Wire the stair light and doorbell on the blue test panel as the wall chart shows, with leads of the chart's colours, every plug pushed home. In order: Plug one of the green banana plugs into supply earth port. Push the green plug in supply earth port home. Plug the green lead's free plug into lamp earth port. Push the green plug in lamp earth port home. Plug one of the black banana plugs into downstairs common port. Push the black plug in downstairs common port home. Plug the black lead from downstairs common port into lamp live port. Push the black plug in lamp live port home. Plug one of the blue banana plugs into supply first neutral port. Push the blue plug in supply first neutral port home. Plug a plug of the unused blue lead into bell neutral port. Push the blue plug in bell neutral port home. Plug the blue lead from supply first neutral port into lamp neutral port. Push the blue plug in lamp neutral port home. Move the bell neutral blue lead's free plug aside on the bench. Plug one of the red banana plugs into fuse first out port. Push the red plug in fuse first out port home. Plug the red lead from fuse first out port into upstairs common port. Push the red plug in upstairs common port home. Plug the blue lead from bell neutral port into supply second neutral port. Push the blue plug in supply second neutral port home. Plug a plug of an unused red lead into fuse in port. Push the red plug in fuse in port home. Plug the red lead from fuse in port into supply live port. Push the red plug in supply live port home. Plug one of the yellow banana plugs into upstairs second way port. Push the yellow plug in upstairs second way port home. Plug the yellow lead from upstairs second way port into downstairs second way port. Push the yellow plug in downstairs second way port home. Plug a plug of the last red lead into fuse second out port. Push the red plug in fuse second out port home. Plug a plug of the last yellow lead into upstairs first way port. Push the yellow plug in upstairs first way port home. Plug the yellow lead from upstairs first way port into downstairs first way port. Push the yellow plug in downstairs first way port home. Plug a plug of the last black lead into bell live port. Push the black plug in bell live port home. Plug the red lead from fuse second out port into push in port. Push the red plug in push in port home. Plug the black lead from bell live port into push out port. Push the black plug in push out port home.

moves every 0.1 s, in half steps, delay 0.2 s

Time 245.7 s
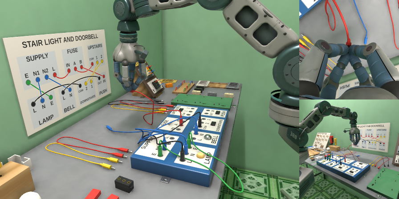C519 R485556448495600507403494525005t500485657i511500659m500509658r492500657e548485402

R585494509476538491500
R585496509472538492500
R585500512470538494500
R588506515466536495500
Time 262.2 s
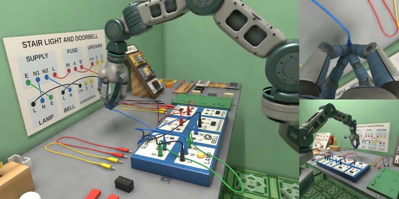C519 R465565442474596506415474546001t500488659i513500660m500508658r490500657e544484406

R542420462473530511500
R542420462472530509500
R543424461472528509500
R553438456472528509500
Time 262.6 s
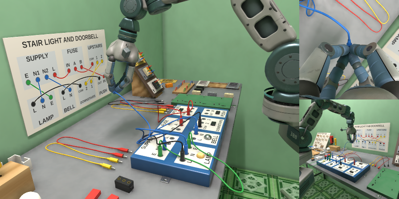C519 R472550434467594496428477565001t500488659i513500660m500508658r490500657e557474403

R561456451470528508500
R567472445470528505500
R569486442470526505500
R571498440469526504500
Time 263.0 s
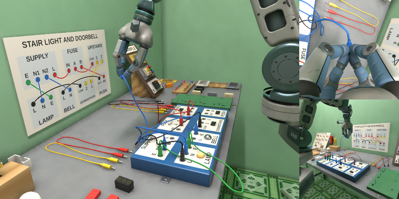C519 R485537423458590485446489584001t500488659i513500660m500508658r490500657e570468397

R571510443468526505500
R567530450468526502500
R558548456468526502500
R546566466468524502500
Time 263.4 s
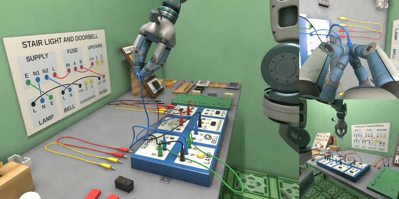C519 R500539411451583475464507593001t500488659i513500660m500508658r490500657e582465387

R535580478467524499500
R524590490467522499500e473510546
R517594497467522499500e465520566
R514594497467522499500e467532584
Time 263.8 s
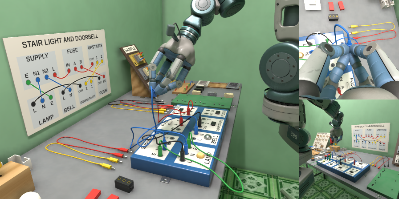C519 R507553406445577466479526594001t500488659i513500660m500508658r490500657e581465390

R510588501469522498500e472542587
R507576504474516498500e479544577
R504560501482512496500e483538561
R504542501e488526538
